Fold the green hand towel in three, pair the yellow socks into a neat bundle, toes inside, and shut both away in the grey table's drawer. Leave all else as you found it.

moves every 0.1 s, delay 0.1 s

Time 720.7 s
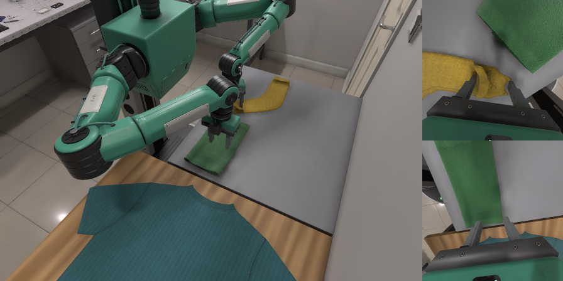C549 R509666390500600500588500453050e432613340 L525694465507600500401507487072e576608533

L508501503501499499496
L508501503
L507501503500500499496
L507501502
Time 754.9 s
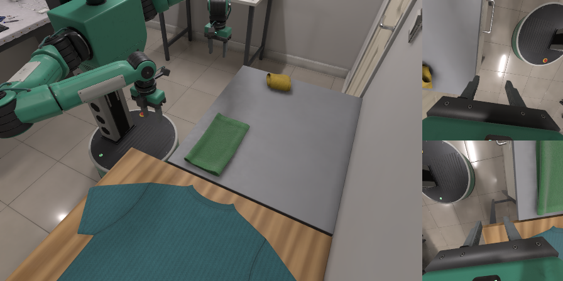C549 R449666420500600500588500453050e371613370 L510663523500600500412500547060e509606615

L488513485499499492496
L481521475499498487500
L477527468498497483496
L474530465497498481500
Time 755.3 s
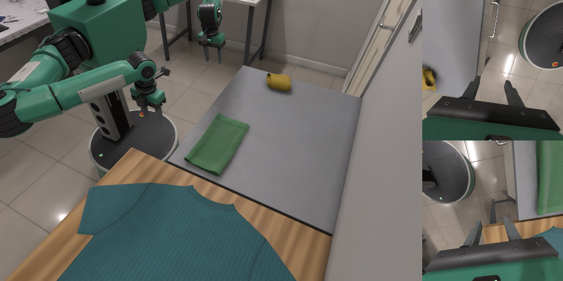C549 R449666420500600500588500453050e371613370 L504669515514599499412513546052e512605609

L474530465497498481496e511497436
L473529464497497481500
L473529464497497481496
L474529464497498481500
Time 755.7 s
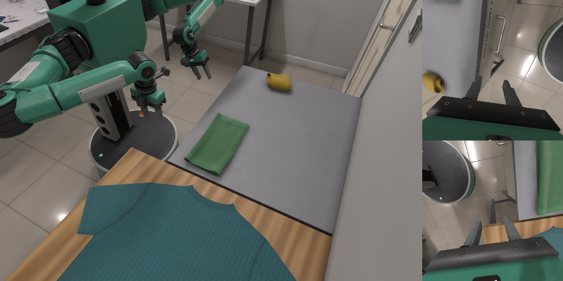C549 R449666420500600500588500453050e371613370 L493682500540592497417538542044e516604582

L476530465497498481496
L481534466497497482500
L490538469498497484496
L502543475499499490500e487530455
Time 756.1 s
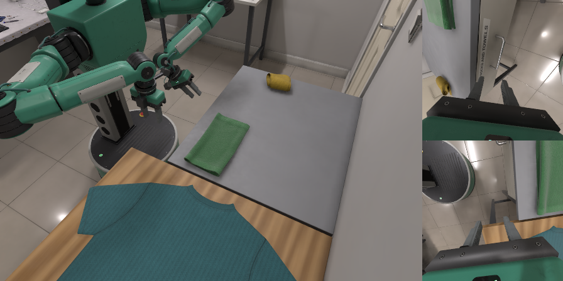C549 R449666420500600500588500453050e371613370 L484696485563578495429560537036e513612548

L511544481499500496496e493528477
L515537488e499523493
L514527493e500517498
L508514497
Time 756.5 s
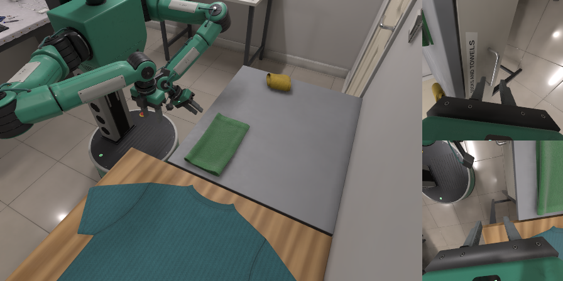C549 R449666420500600500588500453050e371613370 L489713477568573496433565536032e509623534

hold
hold
L500498501500500500497
L501500501500500500497
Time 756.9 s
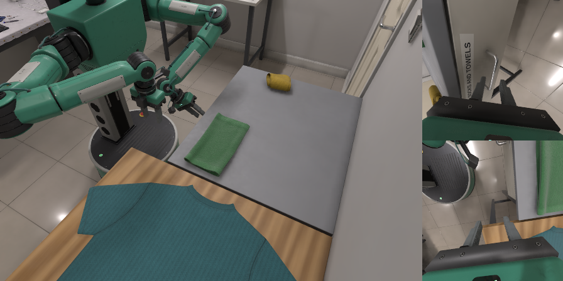C549 R449666420500600500588500453050e371613370 L490715477568573495433564536032e509626534

L504504501
L507509502
L511513502
L513514501
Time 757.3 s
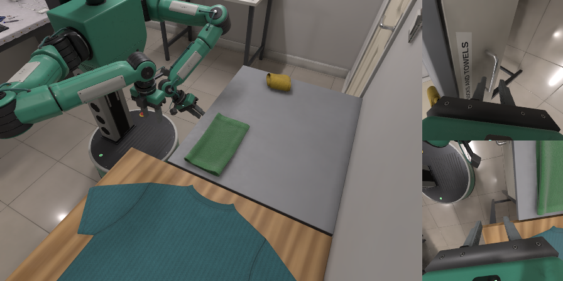C549 R449666420500600500588500453050e371613370 L492718477568573495433564536029e509627535

L512514501
L510511501
L506505501
L502501501
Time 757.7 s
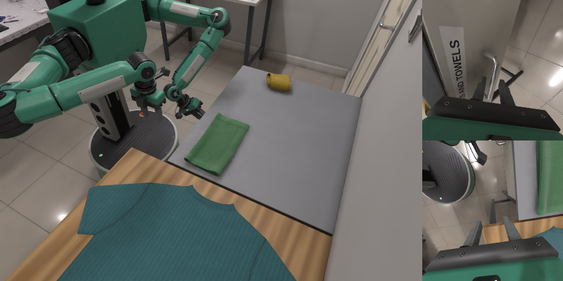C549 R449666420500600500588500453050e371613370 L497724477568573495433564536029e510630536

hold
L499499500500500500471
hold
hold
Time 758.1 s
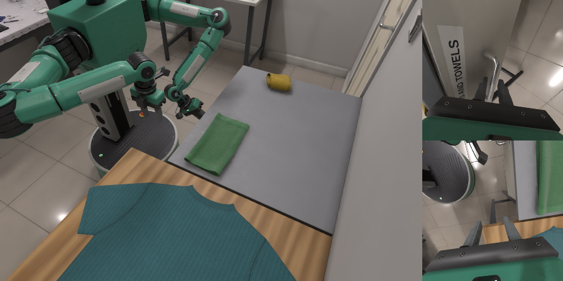C549 R449666420500600500588500453050e371613370 L497724477568573495433564536013e510630537

hold
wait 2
L495500504501501501500
L489500507501501502500
L478501513502501504500
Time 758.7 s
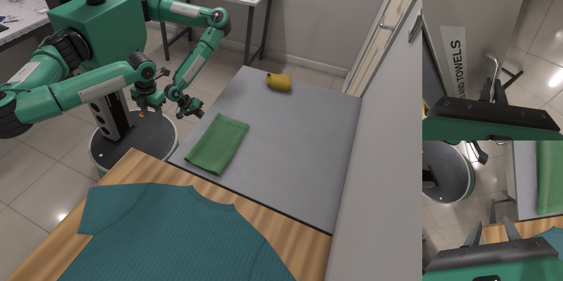C549 R449666420500600500588500453050e371613370 L497724477568574495432564536010e510630537

L467501519504501507500
L460501523505501509500
L457501524506501509500
L456502525506500508500
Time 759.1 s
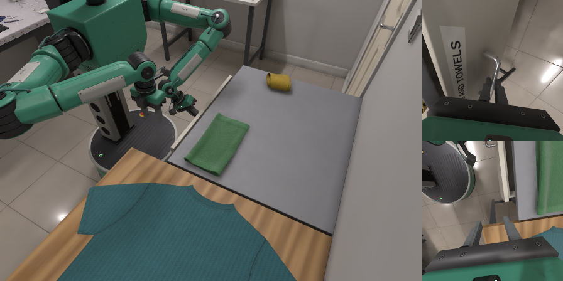C549 R449666420500600500588500453050e371613370 L485724483561579498427557538010e510632538

L455502526506500508500
L455502527506501509500
L455502527506501509500
L456502526506501509500
